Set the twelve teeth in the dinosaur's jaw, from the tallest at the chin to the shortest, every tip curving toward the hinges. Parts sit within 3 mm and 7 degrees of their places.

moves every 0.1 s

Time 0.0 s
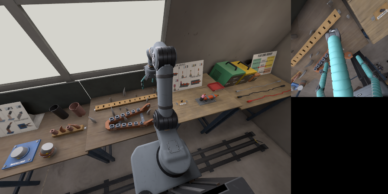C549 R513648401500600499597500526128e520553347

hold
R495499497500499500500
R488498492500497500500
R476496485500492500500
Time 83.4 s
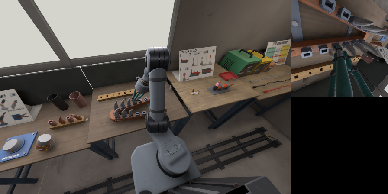C549 R478659376457590494471480407025e512550339

R500500501500500500500
hold
hold
R500500499
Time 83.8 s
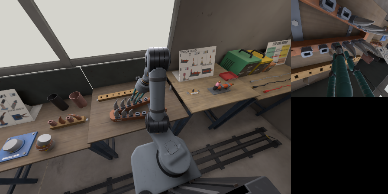C549 R478659376457590494471479407035e512551339

hold
hold
R503495500
R505489501
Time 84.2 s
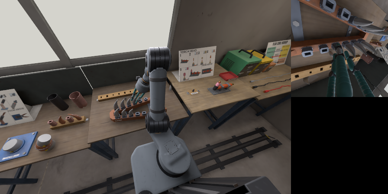C549 R479658376457590494470479407035e512550338

R509481502
R512475502
R513474502
R511478501
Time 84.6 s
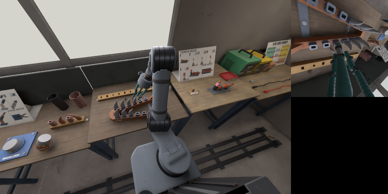C549 R484647377457590494470480407035e515547333

R507485501
R504491501
hold
R500499500
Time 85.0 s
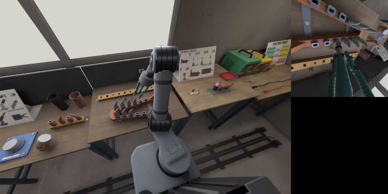C549 R485644377457590494470479407035e517546331

hold
R500500500
B500499500
B500491500
B500477500
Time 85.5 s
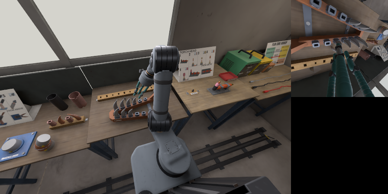C549 R486644377457590494470480407035e517546331

B500462500
B500451501
B500446501
B500447500
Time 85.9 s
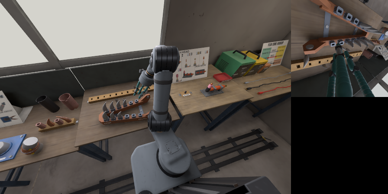C549 R485644377457590494470479407035e514546330

B500453500
B500464500
B500479500
hold
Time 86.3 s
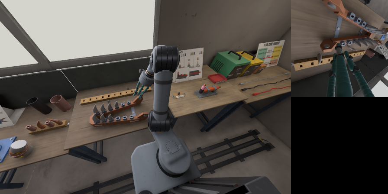C549 R485644377456590494471479407035e516546331

hold
hold
hold
hold
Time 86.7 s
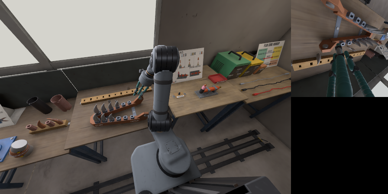C549 R485644377457590494471479407035e517546331

hold
hold
hold
hold
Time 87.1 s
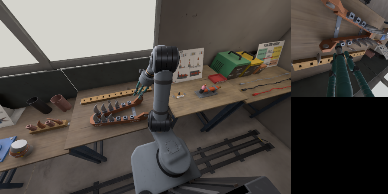C549 R485644377457590494471479407035e517546331

R501502507502494499525
R502504516504488498500
R503506524507480496500
R504507528509473495500
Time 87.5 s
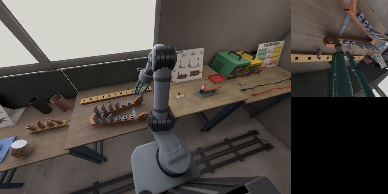C549 R486646385463592491493488401051e516549338

R505507528510469495500
R505507528509468495500
R504506527508468496500
R503507526507467496500
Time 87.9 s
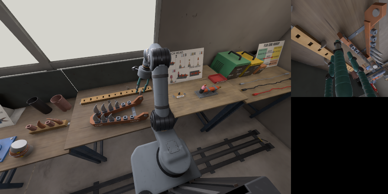C549 R488648395473596487535497406060e515556350

R504508527506467496500
R504509528505467497500
R504510527504471498500
R504511524503475498500
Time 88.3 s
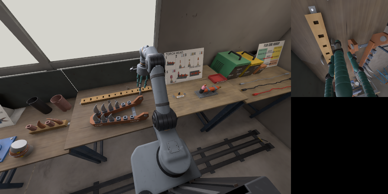C549 R491653408487598483578500438060e512568362

R502511517502483498500
R501511511501491499500
R500506505
R500502502501499500500
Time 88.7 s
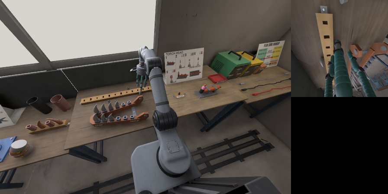C549 R491656412490598483586499448060e511575368

hold
hold
hold
hold
R498505499500500501473
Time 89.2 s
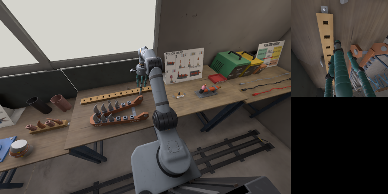C549 R491656412490598483586500449060e511575368

R497511498
R497519498
R497524497
R498523496
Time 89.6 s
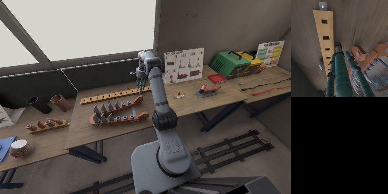C549 R490664411490598483586500449040e510576368

R498519497
R499513498
R499507499
R500503500
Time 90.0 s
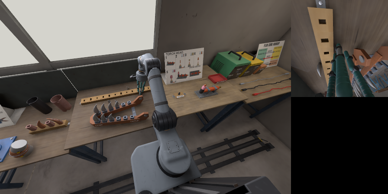C549 R489670410490598483586500449033e509577369

R500501500
hold
R500500500500500500467
hold
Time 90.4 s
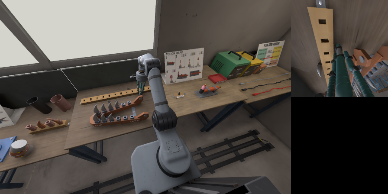C549 R489671410489598483586500449029e509577369

hold
hold
hold
hold
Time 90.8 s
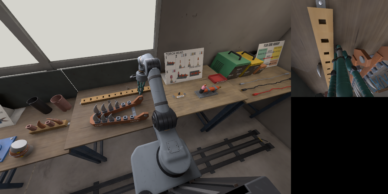C549 R489671410490598483586500449021e509577369

hold
hold
hold
hold
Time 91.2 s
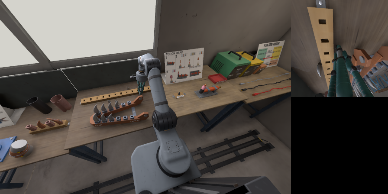C549 R489671410490598483586500449021e509577369

R500491500
R500481499
R499468495500501500500
R496459490500503500500
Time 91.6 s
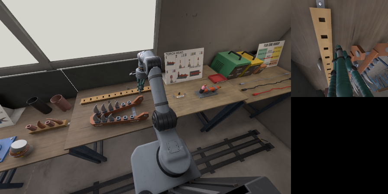C549 R489660409489598484585501447020e509573366

R489460480500507500500
R484468469500511499500
R480477462500513499500
R478484458500514499500
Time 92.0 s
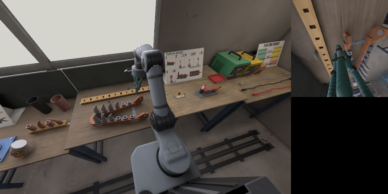C549 R481648395487598487575501434020e507559353

R477490457500515499500
R477493457500516500500
R477494456500517500500
R477495456500517500500
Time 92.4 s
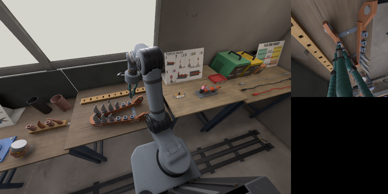C549 R471645376485599492556502417020e504549334

R477495456500517500500
R477495456499517500500
R477496456499516501500
R476497456499515501500
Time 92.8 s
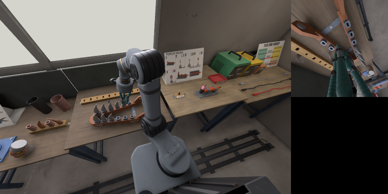C549 R460643357483598497533503406020e501544316

R477500456500514501500
R478504458500513501500
R481510464499511500500
R486515472499508500500
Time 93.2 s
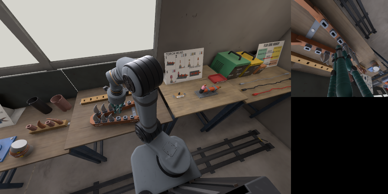C549 R452646342482598500516503401020e498542303

R492516485
R498512494
R500507498
hold
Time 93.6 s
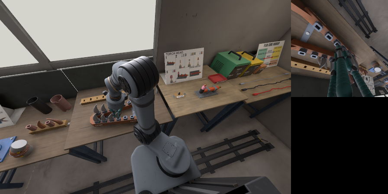C549 R450651337482598500513503401020e495542302

hold
hold
hold
R500501501
R500503501
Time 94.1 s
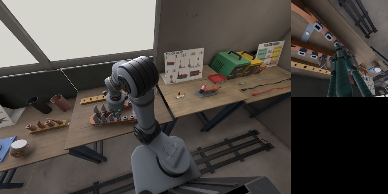C549 R450652337482598500513503401020e495542302

R500505501
R500505500
R500505500
R500505500
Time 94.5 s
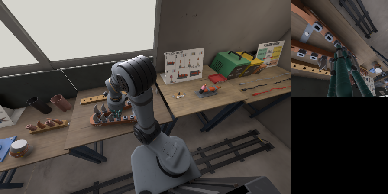C549 R450654337482598500513503401020e493543304

R500505500
R500506500
R500505500
R500505500
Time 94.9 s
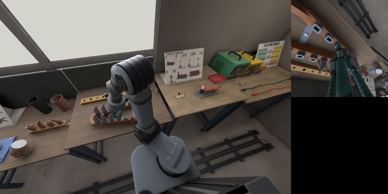C549 R450657337482598500513503401020e492543305

R500505500
R500504500
R500502500
hold
hold
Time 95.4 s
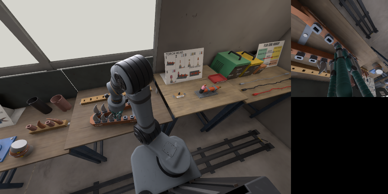C549 R450658337481598500513503401020e491543306

R500500500
hold
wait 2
R500500500500500500515
hold
